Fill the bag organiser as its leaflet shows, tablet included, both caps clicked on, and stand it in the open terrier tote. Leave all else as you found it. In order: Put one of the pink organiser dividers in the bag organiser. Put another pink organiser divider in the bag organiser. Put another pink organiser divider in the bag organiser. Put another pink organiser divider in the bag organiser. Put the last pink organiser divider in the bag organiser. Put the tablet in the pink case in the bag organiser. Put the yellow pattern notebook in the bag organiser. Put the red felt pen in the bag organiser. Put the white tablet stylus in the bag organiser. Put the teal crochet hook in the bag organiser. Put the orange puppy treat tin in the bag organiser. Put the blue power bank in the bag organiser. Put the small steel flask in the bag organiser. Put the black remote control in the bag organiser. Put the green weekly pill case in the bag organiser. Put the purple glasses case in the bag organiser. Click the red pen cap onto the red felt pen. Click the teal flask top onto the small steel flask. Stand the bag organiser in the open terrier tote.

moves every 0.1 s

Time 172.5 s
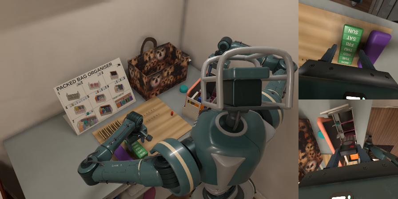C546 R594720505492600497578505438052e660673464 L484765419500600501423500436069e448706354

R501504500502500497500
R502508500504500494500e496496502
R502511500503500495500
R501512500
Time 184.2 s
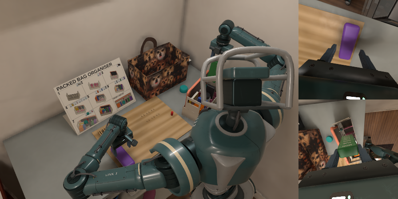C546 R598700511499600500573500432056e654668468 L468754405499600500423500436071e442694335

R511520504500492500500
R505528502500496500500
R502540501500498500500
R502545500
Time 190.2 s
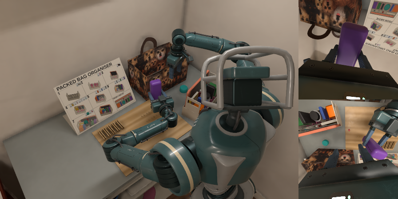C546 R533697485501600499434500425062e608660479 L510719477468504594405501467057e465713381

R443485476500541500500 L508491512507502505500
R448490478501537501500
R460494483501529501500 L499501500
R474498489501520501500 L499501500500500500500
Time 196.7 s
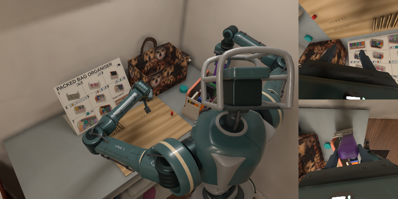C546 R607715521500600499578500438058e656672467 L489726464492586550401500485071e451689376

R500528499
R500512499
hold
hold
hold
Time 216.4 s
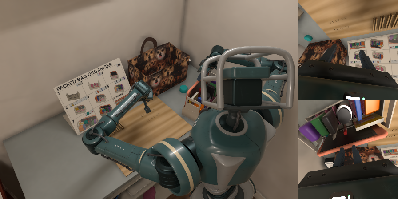C546 R576724509480596522427501431024e656676467 L489726464492586550401500485071e451689376

R478502515501517501500
R478509515501518501500
R475518516502521501500
R473525518502523501500
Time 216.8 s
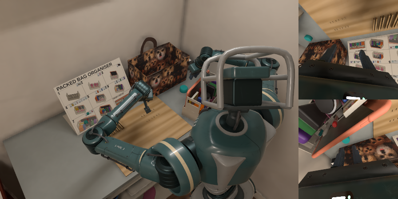C546 R566729516486595528411501455024e645678473 L489726464492586550401500485071e451689376

R477524515502519501500
R483520511502514501500
R484526510502513501500e478508506
R481538512501515501500e472512506
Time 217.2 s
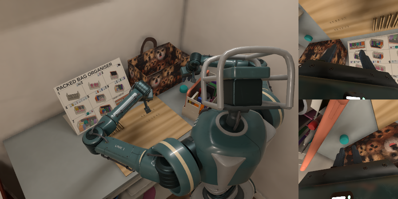C546 R558740522492594533403501476024e633682477 L489726464492586550401500485071e451689376

R483551511501514501500
R488558507501510501500
R495550503
R499537500
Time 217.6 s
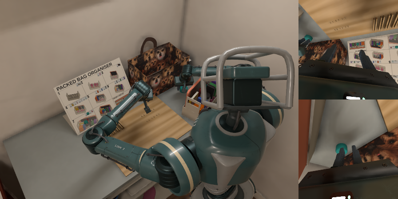C546 R554761525496594534401500488024e623691478 L489726464492586550401500485071e451689376

R500519500500500500500
hold
R500500500
hold
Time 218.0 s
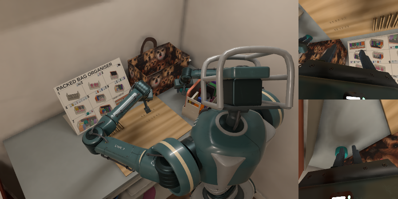C546 R554764524496594534401500488024e622693478 L489726464492586550401500485071e451689376

R501498500500500500540
R500485500500500500540
R500469501500500500538e505484503
R500450501e506476504
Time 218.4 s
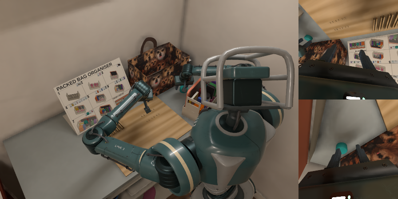C546 R554756525496594534401500488052e623690478 L489726464492586550401500485071e451689376

R500437501
R500430500
R500430500
R500430501e500471502
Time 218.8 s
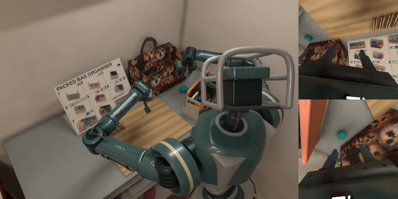C546 R554727524496594534401500488067e626679479 L489726464492586550401500485071e451689376

R501431502500501500500
R504439505501502499500
R508451509500504499500
R510469513500505500500
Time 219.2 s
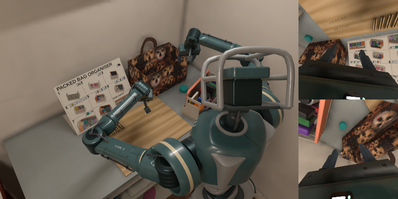C546 R556703527497594534400500492067e625669480 L489726464492586550401500485071e451689376

R512484515500506500500
R517494520500508500500
R520497524500509500500
R519502522500509500500
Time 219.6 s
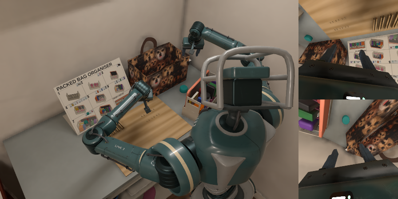C546 R563701535501594534400500503067e625668479 L489726464492586550401500485071e451689376

R515508517501507500500
R512518513501506500500e504504500
R511527512500505500500
R509530509500503500500
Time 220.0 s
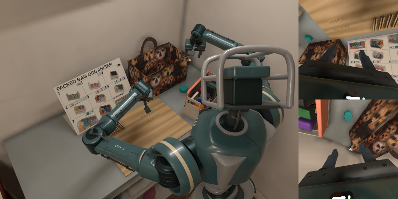C546 R568709541503594534401500511067e626670479 L489726464492586550401500485071e451689376

R506532507500502500500
R504543505500502500500
R504557504500502500500
R503567502e501524499
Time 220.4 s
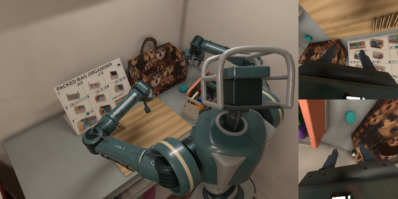C546 R570729543505594534401500514067e627677479 L489726464492586550401500485071e451689376

R501569501e498522499
R499569499
R499566499
R500553499
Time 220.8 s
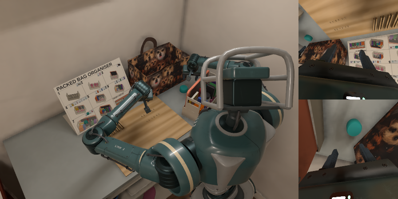C546 R570757543505594534401500514067e624688479 L489726464492586550401500485071e451689376

R500537500
R500519500
hold
hold
hold
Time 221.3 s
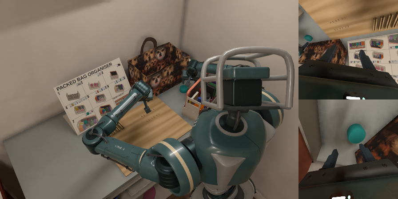C546 R570764543505594534401500514067e622692478 L489726464492586550401500485071e451689376

hold
R493502495
R486505490
R482507486
R483507487
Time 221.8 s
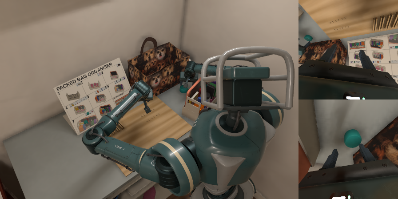C546 R566766540505594534401500514067e620694478 L489726464492586550401500485071e451689376

R486509491
R491512496
R496515501e491504499
R499515504
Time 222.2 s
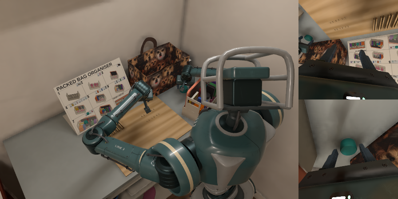C546 R562771538505594534401500514067e616696478 L489726464492586550401500485071e451689376

R500510504
hold
hold
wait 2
R500500500500501500460
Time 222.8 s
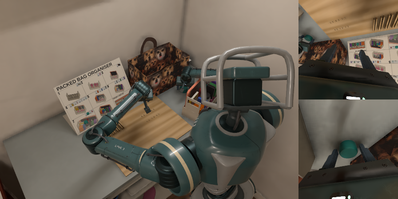C546 R562773539505594534401500514067e615697477 L489726464492586550401500485071e451689376

R500500500500501500460
R500500500500500500460
R500500500500500500460
R500500500500500500490
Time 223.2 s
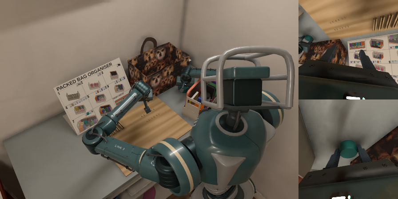C546 R562773539505594534401500515053e615697477 L489726464492586550401500485071e451689376

R500500500500500500490
R500500500500500500490
hold
R502499501
R509493508
R518486516
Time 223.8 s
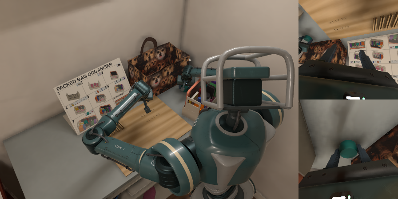C546 R564771541505594534401500515052e616696478 L489726464492586550401500485071e451689376

R526480523
R528478523
R521477518
R511478509
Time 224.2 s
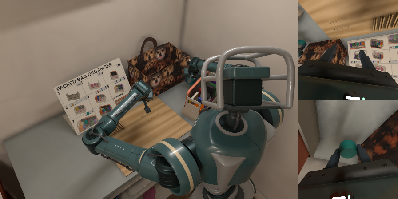C546 R574762549505594534401500515052e621692478 L489726464492586550401500485071e451689376

R504475503500498500500
R501471500500497500500e509485502
R501473498500497500500e510485501
R500478497500496500500
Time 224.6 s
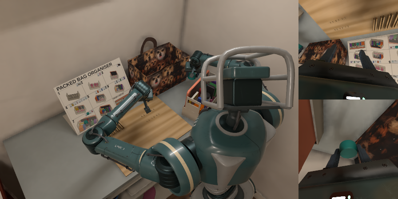C546 R574751548503594535401499511052e625687479 L489726464492586550401500485071e451689376

R501479497500494499500
R501478496500492499500
R502476491500486500500
R502476486499478500500
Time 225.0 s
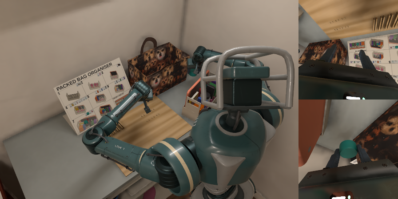C546 R575742545498594535400500494052e630683478 L489726464492586550401500485071e451689376

R504472481499469500500
R504467477499462500500
R505466473500458500500
R505468472500457499500e529487488
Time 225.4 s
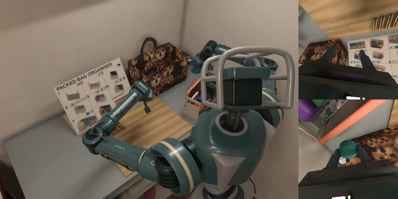C546 R576729535480594529418500443052e644679474 L489726464492586550401500485071e451689376

R506474472499457499500
R506481471499457499500
R507490471499457500500
R507496471499457500500
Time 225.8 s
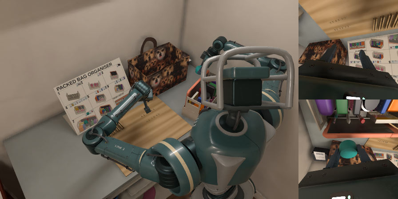C546 R579722523468594512467500406052e653677469 L489726464492586550401500485071e451689376

R508499471499457500500
R508500470500457499500
R509500470500456499500
R509501471500456500500
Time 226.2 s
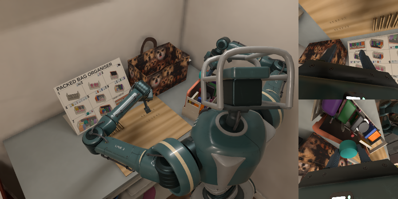C546 R582721511468594491529500404052e656677467 L489726464492586550401500485071e451689376

R510503471499457500500e502498499
R510506472500459499500
R508508478500467499500
R506511483500474500500
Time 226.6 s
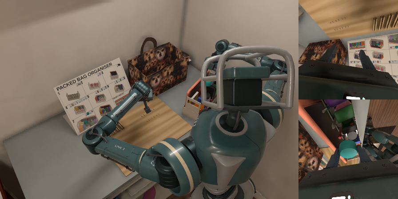C546 R586724500477594475573500432052e656677467 L489726464492586550401500485071e451689376

R505515487499479500500
R505520488500482500500
R504525492500487500500
R503526495500492500500
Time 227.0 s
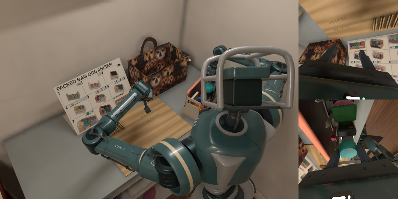C546 R588733496483594470587500451052e656679467 L489726464492586550401500485071e451689376

R501517498
hold
R500500500
R500500500
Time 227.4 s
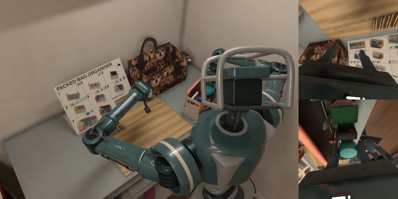C546 R588736496484594470588500452052e656680467 L489726464492586550401500485071e451689376

R500501500
R500504500
R499508500
R499509500
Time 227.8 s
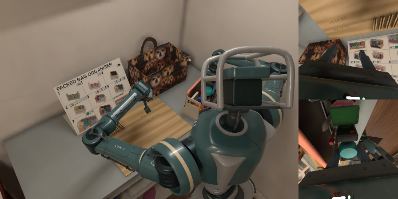C546 R588738496484594470588500452052e656681467 L489726464492586550401500485071e451689376

R500509500
R500508500500499500500
R500507500
R500504500500500500500
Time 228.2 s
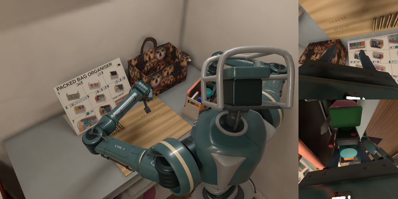C546 R588741496484594470588500453052e655682467 L489726464492586550401500485071e451689376

R501503500
hold
hold
R501497500
R501492500
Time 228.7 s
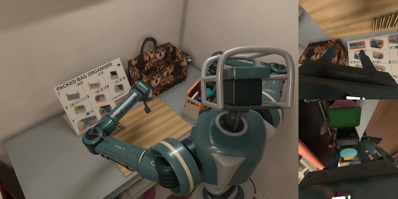C546 R588740496484594470588500453052e655682467 L489726464492586550401500485071e451689376

R500487500
R500487500
R500492500
hold
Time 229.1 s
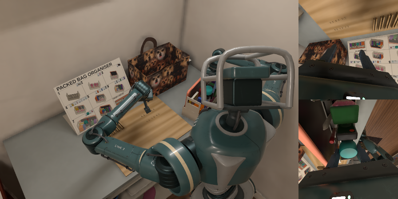C546 R588736496484594470588500453052e656681467 L489726464492586550401500485071e451689376

R500500500
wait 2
R500504500499500499500
R500508500
R500510500
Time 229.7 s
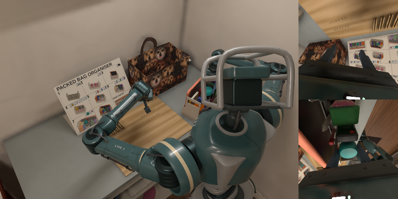C546 R588738496485594469588499453052e655681467 L489726464492586550401500485071e451689376

R499509500
R499508500
R500507500
hold
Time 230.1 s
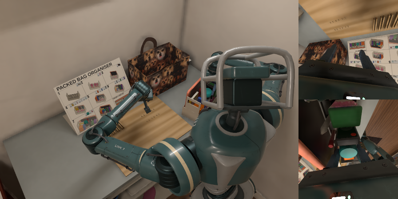C546 R588741496485594469588499453052e655682468 L489726464492586550401500485071e451689376

hold
hold
R501497500
R501492500
R500487500501499501500e503493499
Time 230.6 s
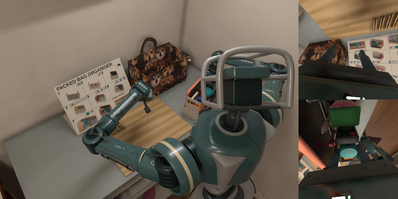C546 R588739496485594469588499453052e655682467 L489726464492586550401500485071e451689376

R500487499
R500492500
R500497500
hold
hold
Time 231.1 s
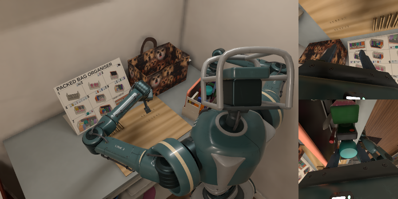C546 R588736496484594470588500453052e656680467 L489726464492586550401500485071e451689376

R499504499500501500500
R499508499
R499510499
R499510499
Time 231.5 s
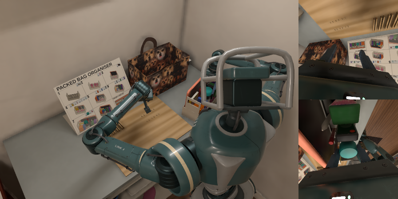C546 R587738495484594470588500453052e656681467 L489726464492586550401500485071e451689376

R500509499
R500507500
R500504500
R500502500
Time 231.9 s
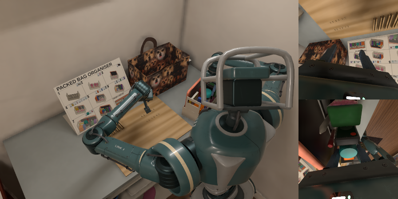C546 R587741495484594470588500452052e655682467 L489726464492586550401500485071e451689376

hold
hold
R500505500
R500510500499500500500
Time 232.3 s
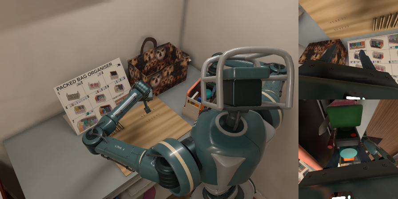C546 R587743495484594470588500452052e655682467 L489726464492586550401500485071e451689376

R500512499
R500510499
R500508500
R501508500
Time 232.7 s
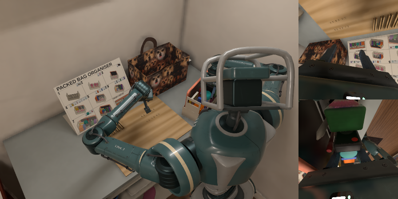C546 R587746495484594469588500452052e655683468 L489726464492586550401500485071e451689376

R500508499
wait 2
R500504499
R500501499
R500497499
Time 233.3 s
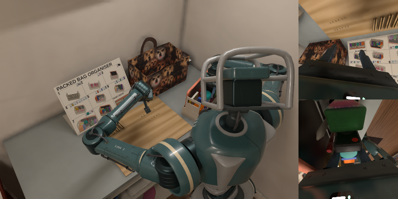C546 R587746495484594469588500452052e655683468 L489726464492586550401500485071e451689376

R501494499
R500494500
hold
hold
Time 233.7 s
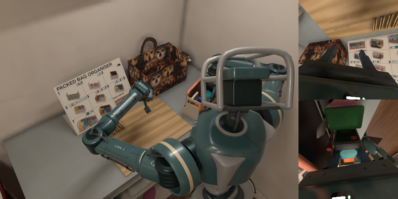C546 R587744495484594469588499452052e655683467 L489726464492586550401500485071e451689376

hold
R500501500
R500503500
hold
hold
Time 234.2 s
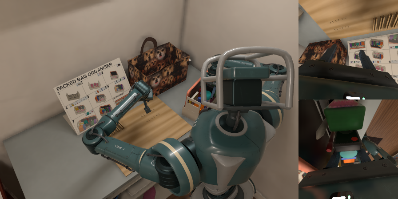C546 R587745495484594469588499453052e655683467 L489726464492586550401500485071e451689376

hold
R500499500500500500510
R500499500500500500508
hold
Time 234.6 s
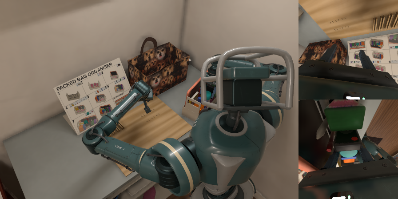C546 R587745495484594469588499453060e655683467 L489726464492586550401500485071e451689376

hold
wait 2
R500498500
R501486501
R500471503500502500500
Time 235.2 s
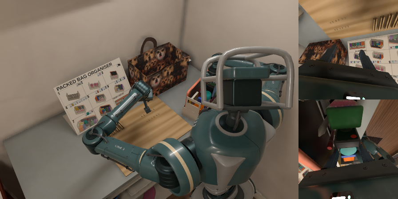C546 R588741495484594469588499452060e655682467 L489726464492586550401500485071e451689376

R498460507500509502500
R495456512499516504500
R491463517498525507500e507489496
R488475521497532509500
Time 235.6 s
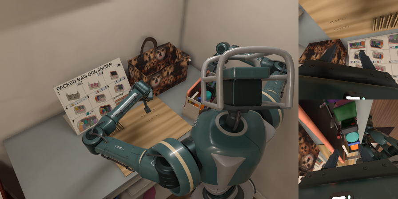C546 R585725501469592474571504430060e657678466 L489726464492586550401500485071e451689376

R487485526496538511500
R487491528496541512500
R487492530496543512500
R487493530496543512500
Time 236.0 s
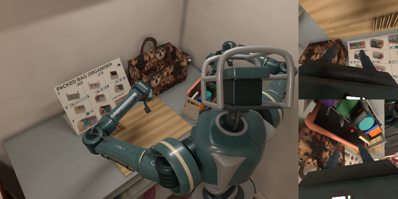C546 R580721513445583495518507402060e662678463 L489726464492586550401500485071e451689376

R488493530497543512500
R490493529497541511500
R492494524497533509500
R494496518498524507500
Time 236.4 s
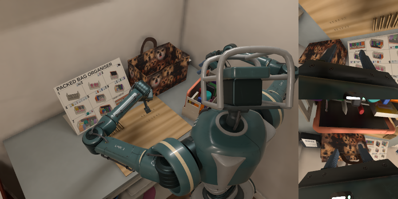C546 R576718524439576523466501406060e664678461 L489726464492586550401500485071e451689376

R497498509499514504500
R499499503
hold
hold
B499500499
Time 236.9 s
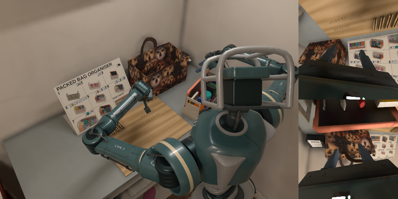C546 R575718526439574528458500409060e664678460 L489726464492586550401500485071e451689376

B493499489
B483497472
B471495454
B463494443
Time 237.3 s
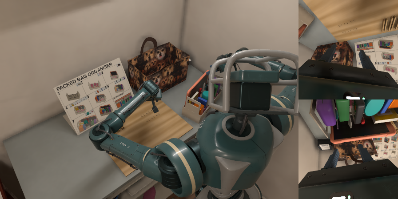C546 R596718519442574533450500413060e675678449 L505726466497586550400500494071e457689380

B461494439
B465495444
B473496457
B485498477
